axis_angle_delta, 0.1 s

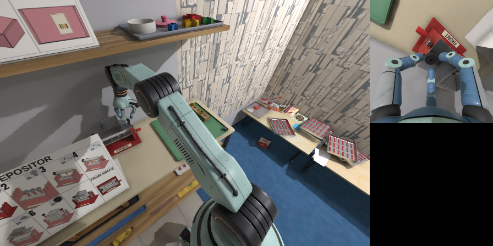R 646 15 1009, -1 15 -99, 4 99 15, 37, tips 0 -27 147, 23 13 147, -23 13 147. Base. Camera 29 155 1543, 50 -48 -73, -69 -72 0

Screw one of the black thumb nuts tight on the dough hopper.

position: 0.0 0.1 -1.2; rotation: 0.00 0.00 1.00 0.5; thumb: 0.0 0.0 0.0; index: 0.0 0.0 0.0; middle: 0.0 0.0 0.0
